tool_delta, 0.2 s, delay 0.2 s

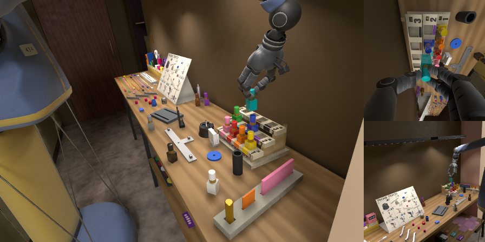R 220 267 711, -17 90 41, -94 -1 -35, 10, tips 0 -16 175, 15 17 178, -15 15 177. Base. Camera 1323, -6 45 89, 99 13 0

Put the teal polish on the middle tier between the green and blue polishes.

R502508568492500487490t500516493i500484494m500486495
